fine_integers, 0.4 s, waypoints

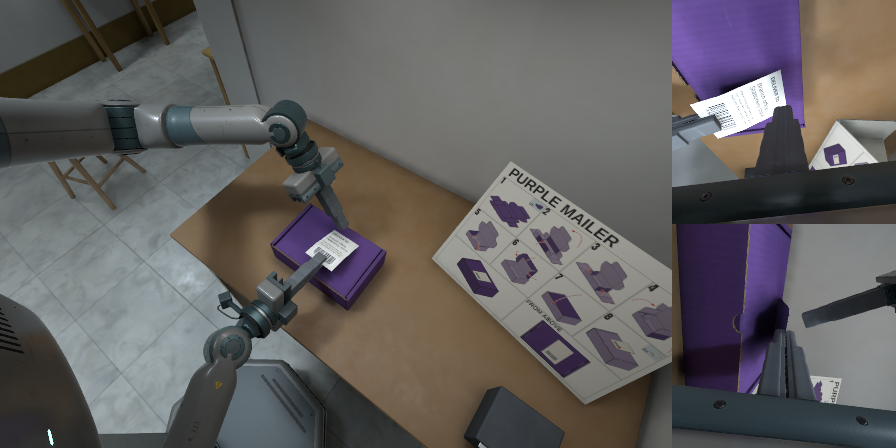R 474 54 915, 96 15 -24, 24 4 97, 0. L 570 80 935, 7 -49 -87, 99 15 -1, 0. Base. Camera 293 -213 1568, 35 40 -84, 72 -69 -3
47359,5404,91498,12976,15138,11820,13,56961,8024,93450,17624,20585,-4767,0,0,0,0

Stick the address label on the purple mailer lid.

47176,5491,89204,12850,14814,11973,0,57101,6584,89087,17608,20586,-4687,39,-2,-31,1
